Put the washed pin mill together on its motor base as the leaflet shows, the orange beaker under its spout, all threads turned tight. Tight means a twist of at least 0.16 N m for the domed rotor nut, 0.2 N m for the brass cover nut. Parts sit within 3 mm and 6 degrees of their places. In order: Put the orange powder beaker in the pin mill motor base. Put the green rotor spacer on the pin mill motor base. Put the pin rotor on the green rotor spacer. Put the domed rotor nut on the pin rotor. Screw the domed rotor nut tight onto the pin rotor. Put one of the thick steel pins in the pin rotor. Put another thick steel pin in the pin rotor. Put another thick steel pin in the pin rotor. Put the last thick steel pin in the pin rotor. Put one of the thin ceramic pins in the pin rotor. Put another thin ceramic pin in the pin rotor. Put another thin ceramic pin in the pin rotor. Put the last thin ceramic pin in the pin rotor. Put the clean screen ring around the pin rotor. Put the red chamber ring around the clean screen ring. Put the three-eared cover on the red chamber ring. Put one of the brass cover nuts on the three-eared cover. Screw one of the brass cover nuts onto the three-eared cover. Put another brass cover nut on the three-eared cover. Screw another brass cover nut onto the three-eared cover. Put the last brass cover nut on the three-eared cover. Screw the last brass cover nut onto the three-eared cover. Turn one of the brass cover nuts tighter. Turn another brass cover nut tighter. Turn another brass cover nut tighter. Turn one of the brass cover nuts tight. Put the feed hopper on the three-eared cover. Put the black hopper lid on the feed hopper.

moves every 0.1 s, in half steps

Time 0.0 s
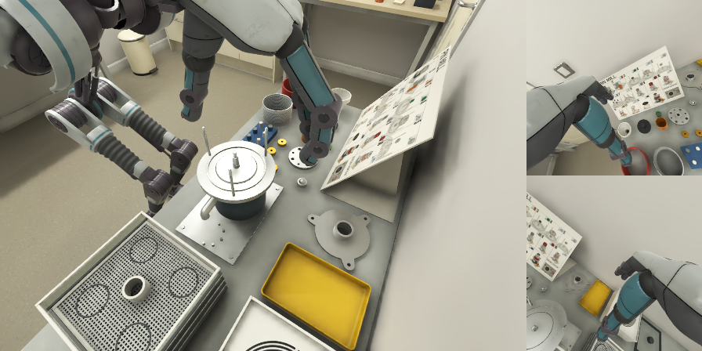C550 R494542302500600501594500465119t521486652i530630654m506630655e355492291 L533538428500600500406500535119t522514652i530370654m506370654e504530543

hold
B495502495
B483506483
B468512469
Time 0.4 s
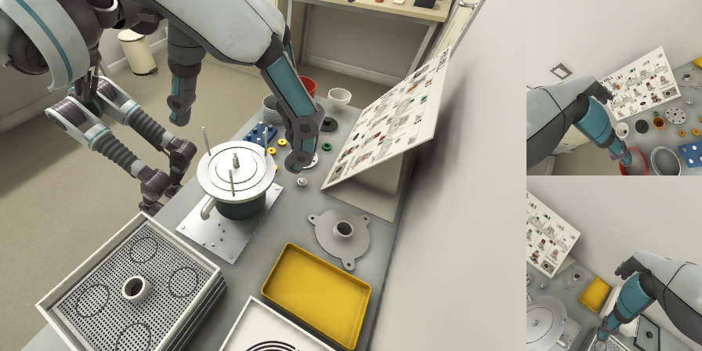C550 R487543301499600501592501462119t521486652i530630654m506630655e350492293 L530539425499600500408499538119t522514652i530370654m506370654e504530542

B458517458
B454518455
B459516460
B472511473
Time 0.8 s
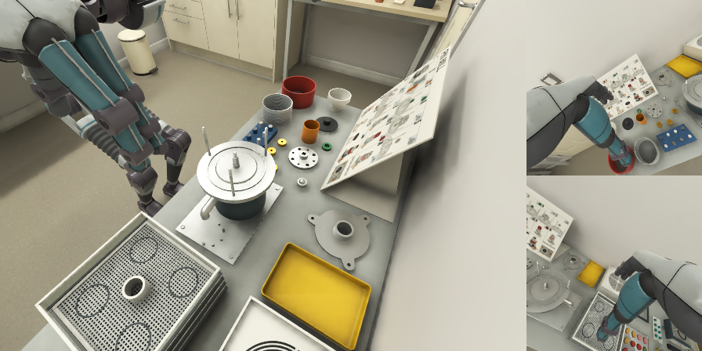C550 R451540301501600500587500451119t521486652i530630654m506630655e317492308 L509537419501600500413501549119t522514652i530370654m506370654e500529537

hold
hold
hold
hold
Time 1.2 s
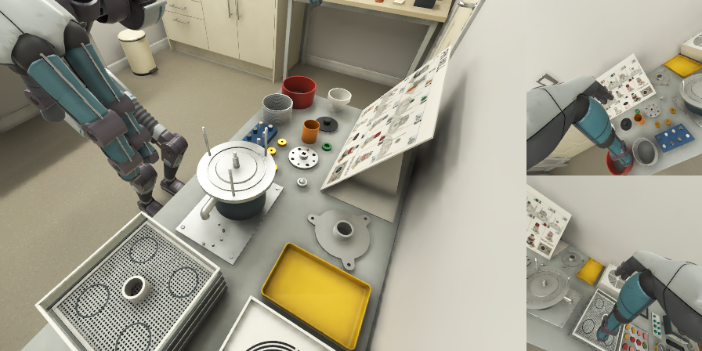C550 R452543300500600501587501450119t521486652i530630654m506630655e312492310 L511539417500600500413500550119t522514652i530370654m506370654e499530537

hold
hold
hold
hold
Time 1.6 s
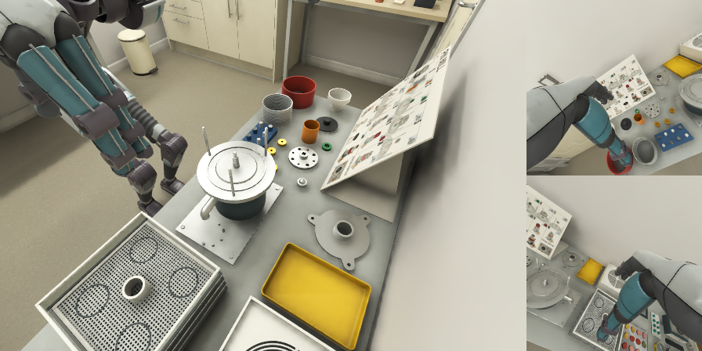C550 R451541300500600500587500450119t521486652i530630654m506630655e312492310 L509538418500600500413500550119t522514652i530370654m506370654e499529536

hold
hold
R500500500 L498502501
R507514497499498498500t500503501i500497501m500496500 L505516496t500497501i500503501m500504500
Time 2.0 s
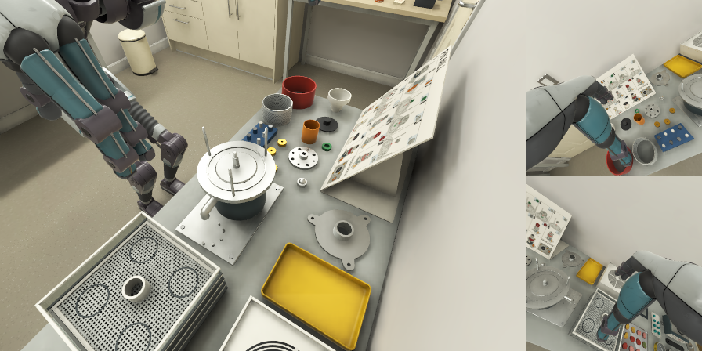C550 R451542300500600500587500451119t521486652i530630654m506630654e313492310 L509539418500600500413500550119t522514652i530370654m506370654e499530536

R519530490500494496500t500507501i500493501m500493500 L513536490502504499500t500493501i500507501m500507500
R528546484501486491500t500510501i500490501m500490500 L523560482507510497500t500490501i500510501m500510500
R531554480501478487500t500510500i500490500m500490500 L528578475510516493500t500490500i500510500m500510500
R532556478501472482500t500510500i500491500m500489500 L531592470513522490500t500490500i500509500m500511500e509534492
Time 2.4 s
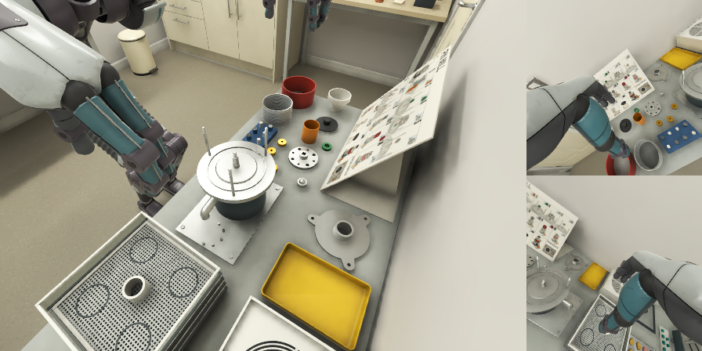C550 R457551297507600501592494461098t522499653i530617655m506618654e314498307 L515552414503600505418500557098t522501653i530383655m506382654e501535535

R532556478502470480500t500510500i500490500m500489500 L531596470512524488500t500490500i500510500m500511500e509532490
R532558478504468479500t500511500i500490500m500489500 L530596472512524488500t500489500i500510500m500511500e508536488
R534560479507468480500t500511500i500490500m500490500 L532598473512524488500t500494500i500510500m500505500e509542490
R536560478507470480500t500511500i500490500m500490500 L533598471512526486500t500490500i500504500m500503500e507536486
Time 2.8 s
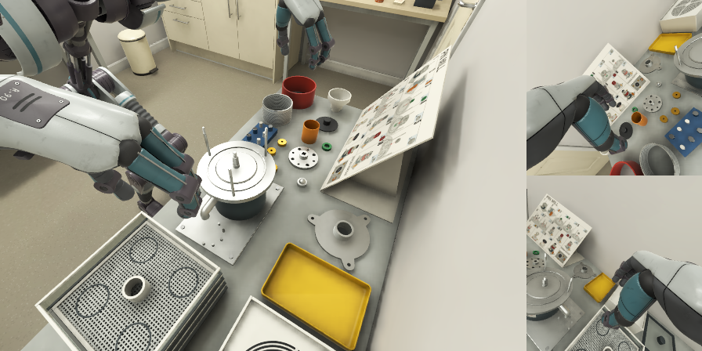C550 R465563293520598507597482482072t521512653i530604655m506604654e314511300 L522572408514598514429500571075t522491653i530396655m506393654e503542532

R536562476508470479500t500511500i500489500m500489500 L531598471512526486500t499500500i500499500
R532558478509472481500t500510500i500489500m500489500 L528592475512524486500t500498500i500501500m500504500
R532554478509474481500t500509500i500489500m500489500 L527586476510522487500t500493500i500505500m500503500
R530550479510474483500t500509500i500489500m500489500 L524578479506520489500t501478498i500515499m500507499e503530492
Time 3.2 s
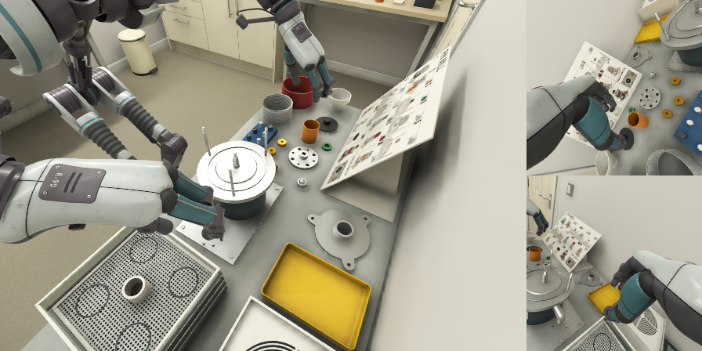C550 R471573289529594516596471498048t521523653i530591655m506592655e319525294 L528589403524595518441499581069t522486653i530397655m506396654e504550529

R530552479511476485500t500509500i500489500m500489500 L523572482504516490500t499500500i500501500m500501500
R531550480511478485500t500510500i500490500m500489500e539552485 L521564482504514490500t500507500i500496500
R532550482510478487500t500510500m500495500e549544488 L518554486
R530548483509482490500t500509500i500495500m500495500e545546489 L513540490501504497500
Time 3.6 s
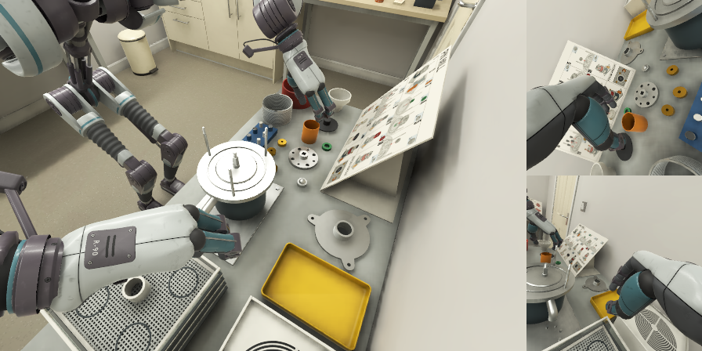C550 R478585285534589530591461513022t522536653i530578655m506579655e327536291 L533604399532593519449500586067t522485653i530399655m506398654e505556527

R524540485506488493500t500504498i500494498m500497499e534546492 L508520494
R518528490t500499500i500498500m500499500e522534495 L501506497
R507514495501498497500t500501500m500499500
Rt501510498i500494498m500497499
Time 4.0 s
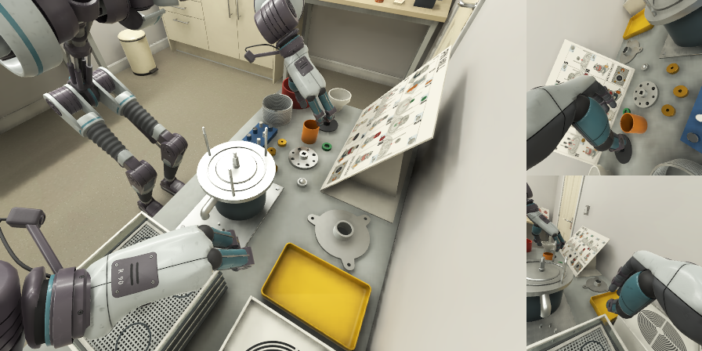C550 R482590283536588533589458516018t521538653i530576655m506577654e333543290 L534605399533593519449500586067t522486653i530398655m506397654e505557526

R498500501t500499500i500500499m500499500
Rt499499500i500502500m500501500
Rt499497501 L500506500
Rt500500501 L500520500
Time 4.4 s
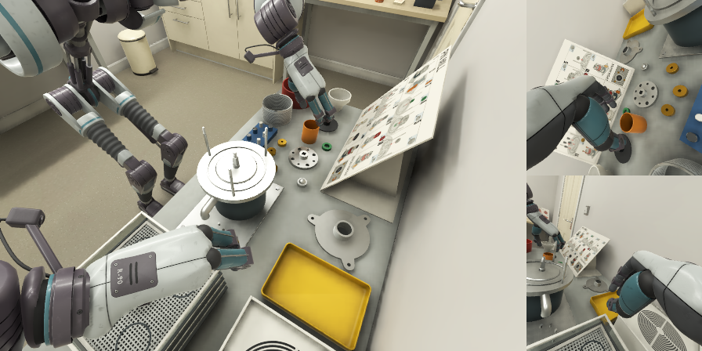C550 R482590283536587533589458516015t521540653i530575654m506576654e333543290 L533606399532593519449500586067t522486653i530398655m506397654e505557526

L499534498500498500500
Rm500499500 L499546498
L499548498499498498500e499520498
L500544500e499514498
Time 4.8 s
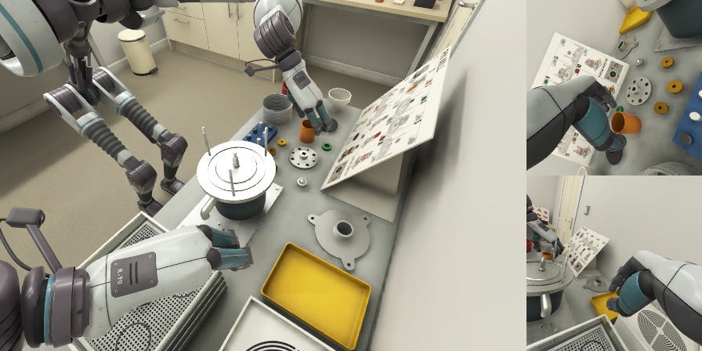C550 R482590283536587533589458516015t521540653i530575654m506576654e333543290 L533615399533593519448501585068t522486653i530398655m506397654e505562526

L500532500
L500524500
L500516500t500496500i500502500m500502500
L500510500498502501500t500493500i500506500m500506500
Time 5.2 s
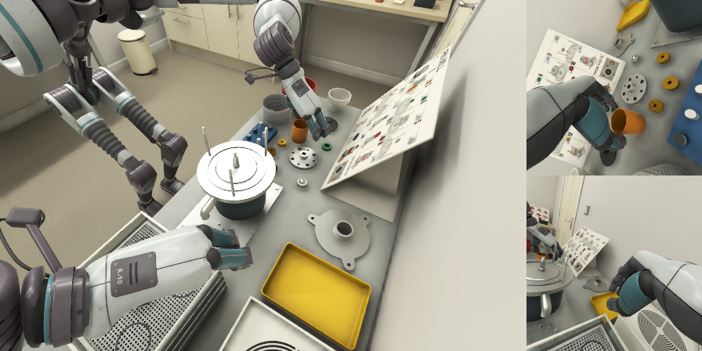C550 R482590283536587533589458516015t521540653i530575654m506575654e333543290 L533620399533593519448501586065t522484653i530399655m506399654e505564526

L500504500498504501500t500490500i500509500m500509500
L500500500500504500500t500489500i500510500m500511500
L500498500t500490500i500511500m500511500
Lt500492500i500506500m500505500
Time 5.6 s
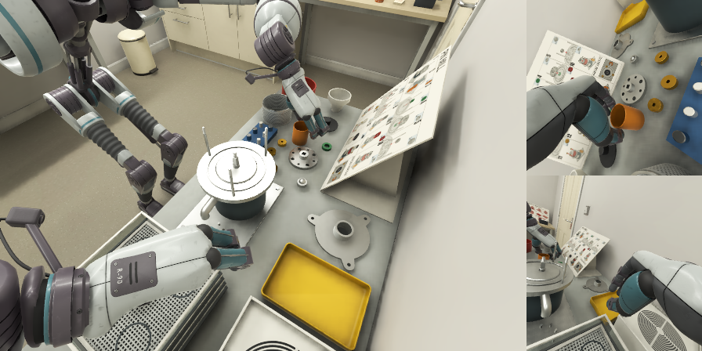C550 R481590283536587533589458516015t521540653i530575654m506575654e333543290 L533620398533593518450501587039t522472653i530412655m506412655e505564527

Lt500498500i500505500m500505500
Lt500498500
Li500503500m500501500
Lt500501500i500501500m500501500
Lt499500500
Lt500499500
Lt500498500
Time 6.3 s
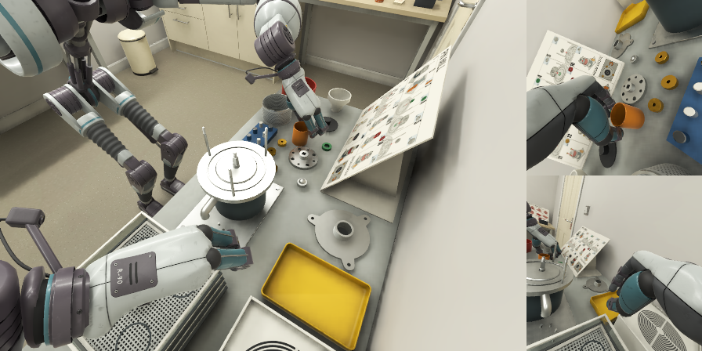C550 R481590283536587533589458516015t521540653i530575654m506575654e333543290 L533620398533593518450501587033t521470653i530416655m506415655e505564527

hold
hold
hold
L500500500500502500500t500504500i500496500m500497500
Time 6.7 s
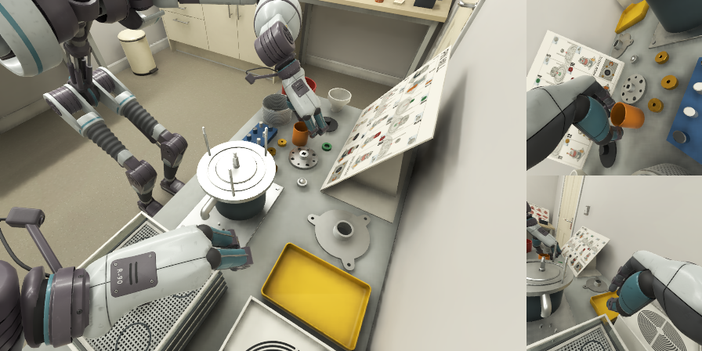C550 R481590283536587533589458516015t521540653i530575654m506575654e333543290 L533620398533593518450501587032t522468653i530416655m506416655e505564527

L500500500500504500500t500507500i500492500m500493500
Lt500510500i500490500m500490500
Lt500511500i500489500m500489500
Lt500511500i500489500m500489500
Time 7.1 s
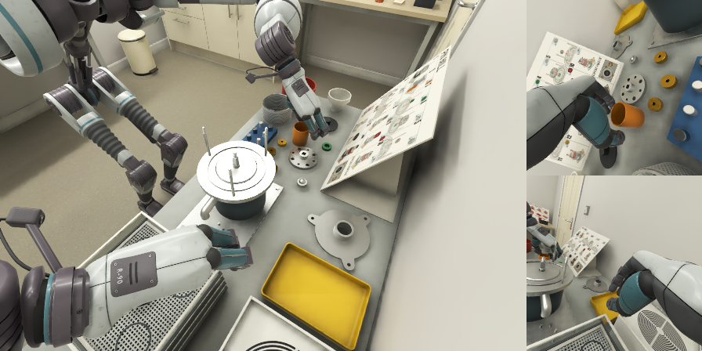C550 R481590283536587533589458516015t521540653i530575654m506575654e333543290 L533620399533593518452501587053t521478653i530405655m506405655e505564527

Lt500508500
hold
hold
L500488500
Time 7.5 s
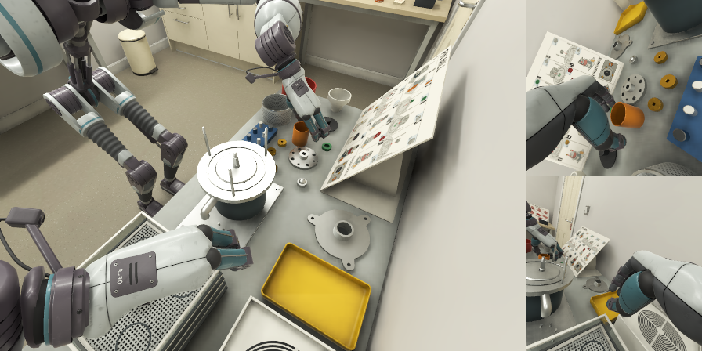C550 R481590283536587533589458516015t521540653i530575654m506575654e333543290 L533620399533593518452501587067t521486653i530398655m506398655e505564527

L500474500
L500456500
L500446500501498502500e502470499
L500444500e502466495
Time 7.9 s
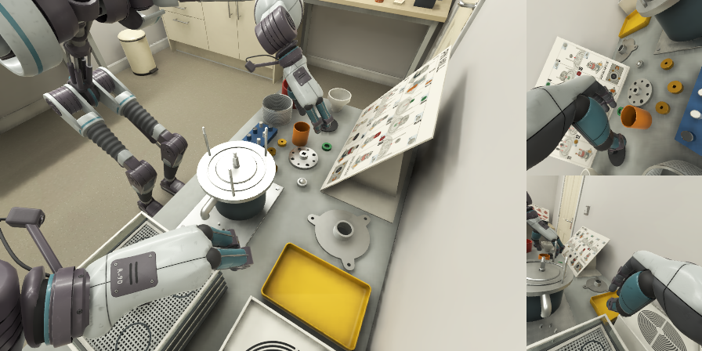C550 R482590283536587533589458516015t521540653i530575654m506575654e333543290 L533612399533593518451501587067t521486653i530398655m506398655e505560527

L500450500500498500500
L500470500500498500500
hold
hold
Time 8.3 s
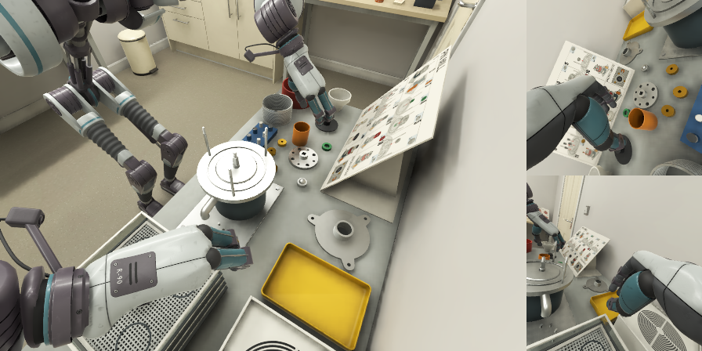C550 R482590283536587533589458516015t521540653i530575654m506575654e333543290 L533605398533593518450501587067t521486653i530398655m506398655e505557527

hold
L490506496500498500500
L476514490
L464526487500498500500
L461536486500496500500
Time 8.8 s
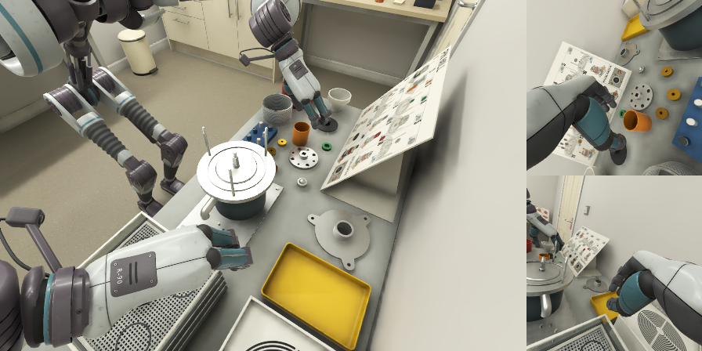C550 R481590283536587533589458516015t521540653i530575654m506575654e333543290 L529608397532593518449501586067t521486653i530398655m506398655e505559525

L472542490
L490542496e501514491
L498538501
L501530502
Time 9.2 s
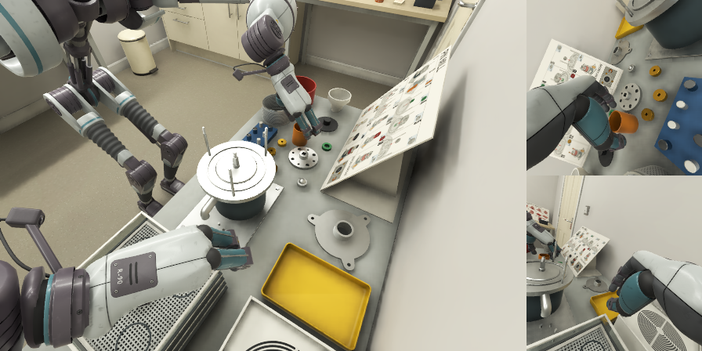C550 R481590283536587533589458516015t521540653i530575654m506575654e333543290 L526616396532593519448501585067t521486653i530398655m506398655e506562523

L500524500
L500516500t500496500i500501500m500502500
L500510500500502500500t500492500i500505500m500505500
L500504500500504500500t500490500i500508500m500509500
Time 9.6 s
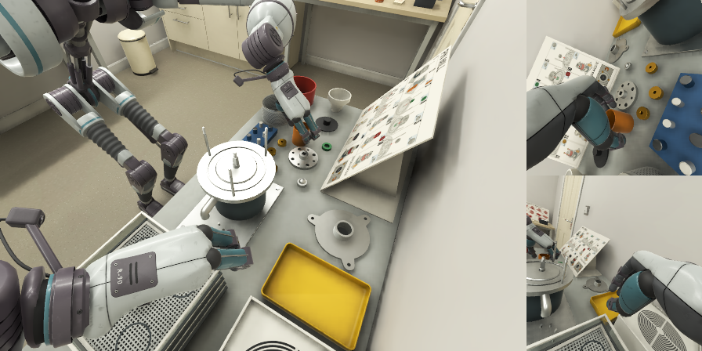C550 R481590283536587533589458516015t521540653i530575654m506575654e333543290 L526620396532593519448501586062t521482653i530400655m506400655e506564523

L500500500500504500500t500489500i500510500m500510500
Lt500490500i500511500m500511500
Lt500492500i500506500m500505500
L500500500t500500499i500502499m500501499
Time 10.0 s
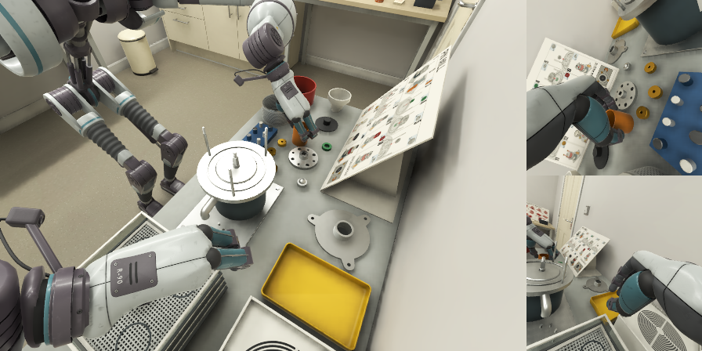C550 R481590283536587533589458516015t521540653i530575654m506575654e333543290 L526620396533593518450501586044t521474654i530409655m506410655e505564523

Lt501494499i500504499m500502499
Lt501488497i500508498m500504498
Lt501486497i500509498m500504499
Lt501485497i500510498m500505499
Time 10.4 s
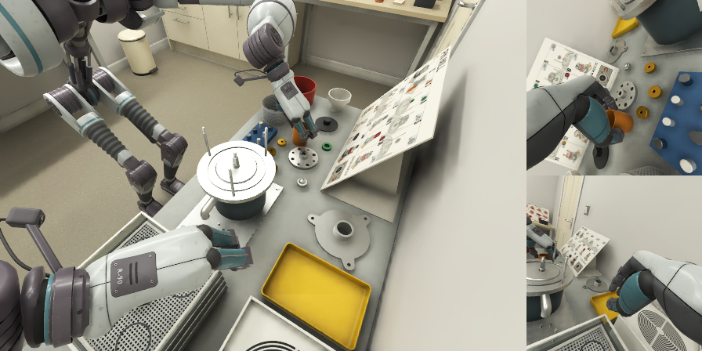C550 R482590283536587533589458516015t521540653i530575654m506575654e333543290 L526620396532593518450501586043t522473653i530410654m506410654e505564523

L500498500
L498484501t501486498
L492470501
L470454502e502474499
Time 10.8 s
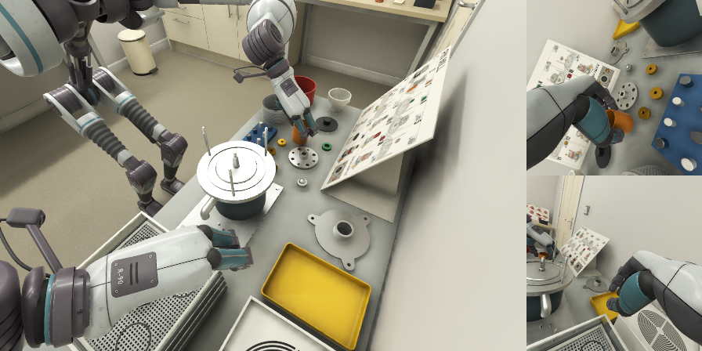C550 R482590283536587533589458516015t521540653i530575654m506575654e333543290 L525617396532593518450501586042t522473653i530411654m506410654e505563524

L447448503e502470495
L422450501500504500500e502474495
L406460499501506502500e503480486
L400468495503506501500e505482472
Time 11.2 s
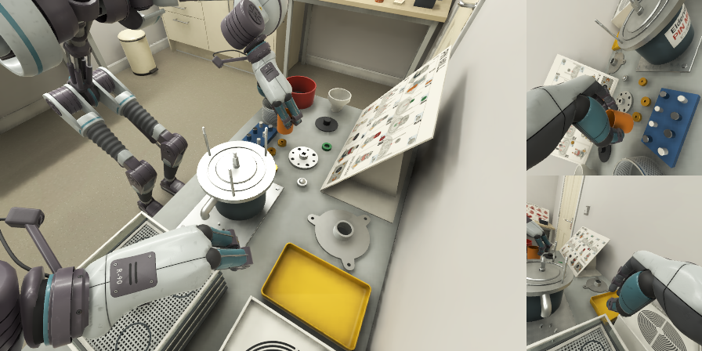C550 R481590283536587533589458516015t521540653i530575654m506575654e333543290 L510607396533593517452501588042t522473653i530411654m506410654e506558522

L398474491503506501500e506484463
L397480483500506500500e507488456
L397482477500506500500e507488440
L398488469501506502500e507492423
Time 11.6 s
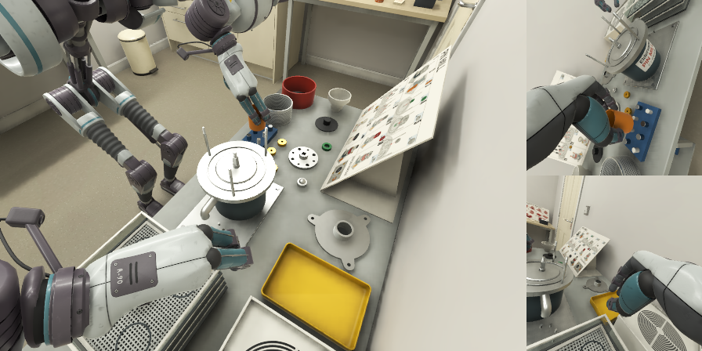C550 R482590283536587533589458516015t521540653i530575654m506575654e333543290 L491603394534593516455501590042t522473653i530411654m506410654e507555513

L401492462501506502500e505492415
L404498454501508502500e502496408
L408500448500508500500e495494396
L415504438500508500500e490498389
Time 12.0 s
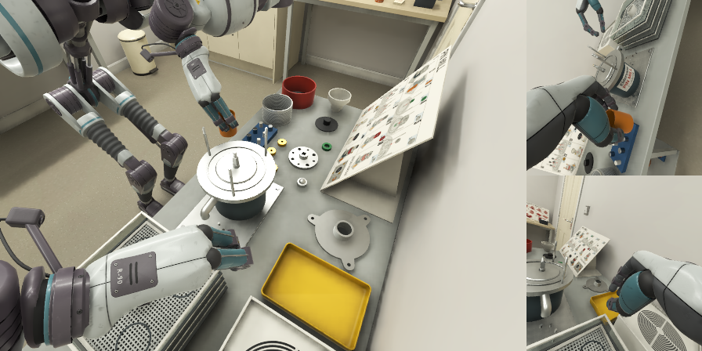C550 R482590283536588533589458516015t521540653i530575654m506575654e333543290 L468602384535593514461501592042t522473653i530411654m506410654e508554494

L422508429501506502500e488500390
L430512421501506502500e480506387
L438514415500508500500e476508393
L449516411500508500500e473510401
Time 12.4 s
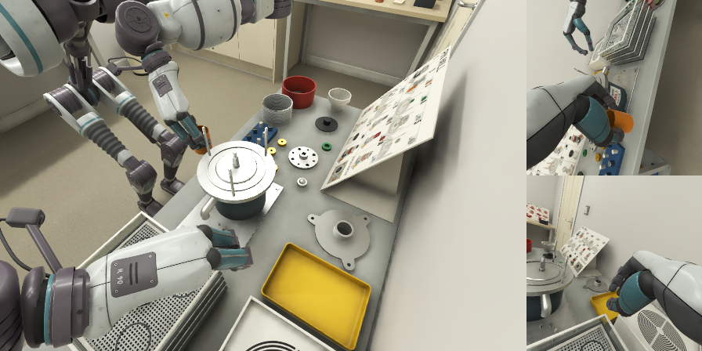C550 R482590283536587533589458516015t521540653i530575654m506575654e333543290 L453604367535593513465500594042t522473653i530411654m506410654e504554470

L458520407498508501500e470512409
L468522403498508501500e469514416
L477524401498508501500e467514423
L487526399498508501500e465516428
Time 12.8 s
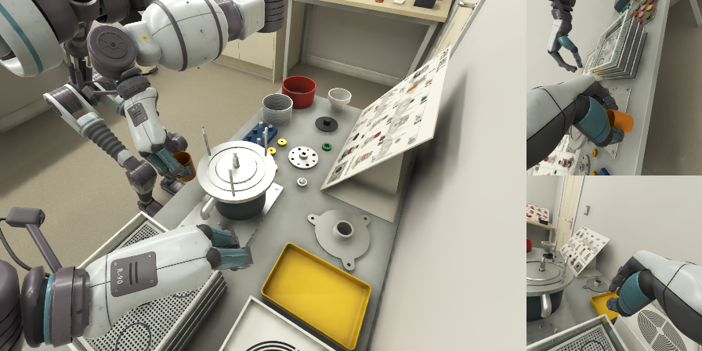C550 R481590283536588533589458516015t521540653i530575654m506575654e333543290 L446609347535593512470499595042t522473653i530411654m506410654e497557451

L496526399497506499500e466516434
L507528404497506499500e470518445
L516528415e475516456
L526524434
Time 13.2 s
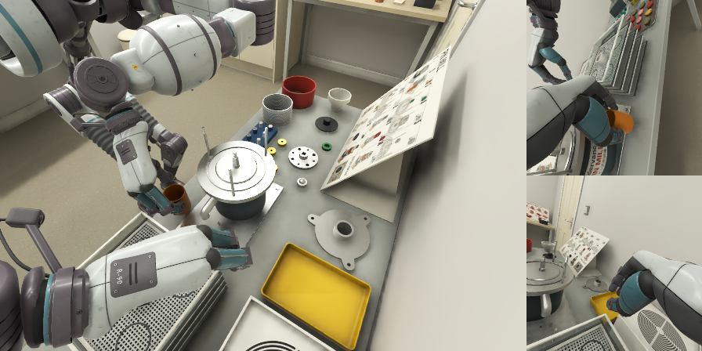C550 R481590283536587533589458516015t521540653i530575654m506575654e333543290 L446614327536593511474499596042t522473653i530411654m506410654e490560439

L532518454
L530512472
L524508485
L515504494
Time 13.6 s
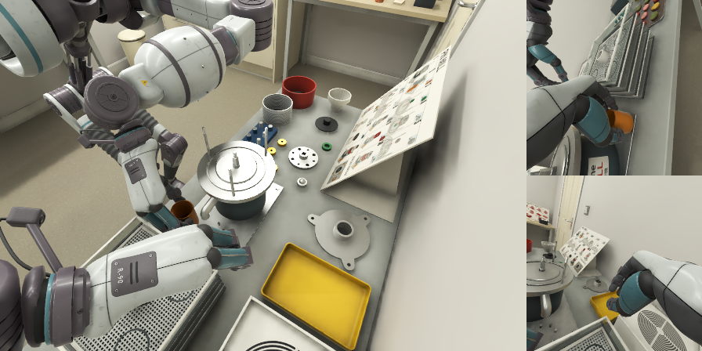C550 R482590283536587533589458516015t521540653i530575654m506575654e333543290 L452617320536593510474500597042t522473653i530411654m506410654e489562437

hold
hold
hold
L513502495
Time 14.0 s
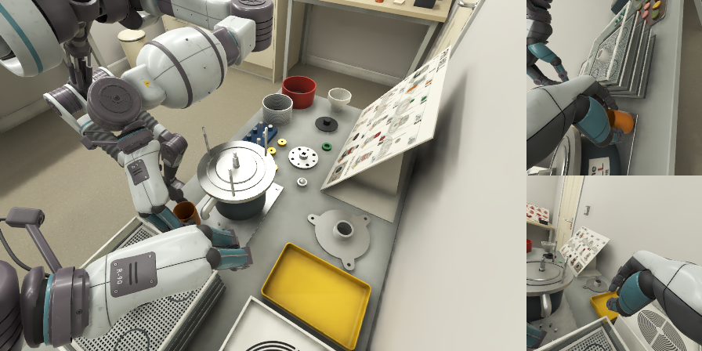C550 R481590283536587533589458516015t521540653i530575654m506575654e333543290 L453617319536593509474500597042t522473653i530411654m506410654e489562437

L527504486
L534504483e501498502
L535502485e501496502
L531500487e501498502
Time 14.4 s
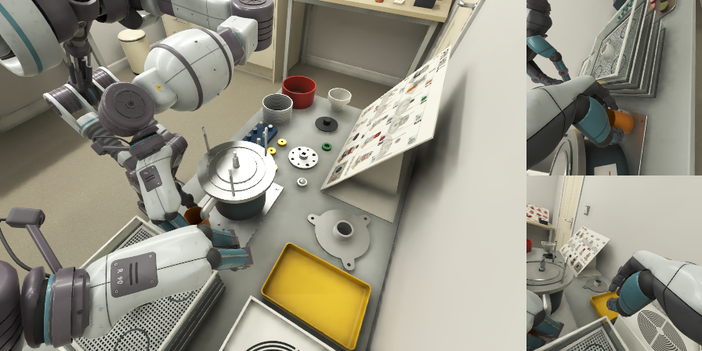C550 R482590283536587533589458516015t521540653i530575654m506575654e333543290 L459618316536593510474500596042t522473653i530411654m506410654e489562438

L526502489e501502502
L524502490e500502500
L524502490e503500503
L518504492t500486497i499509499m501506499
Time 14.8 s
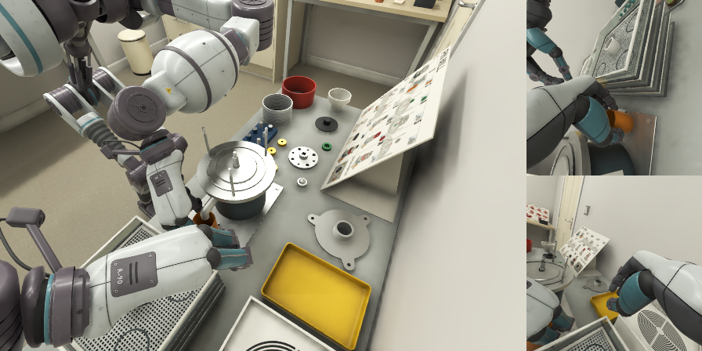C550 R482590283536587533589458516015t521540653i530575654m506575654e333543290 L464618314536593509474500597042t522473653i530411654m506410654e490562438

L511506495
hold
L502502499
hold
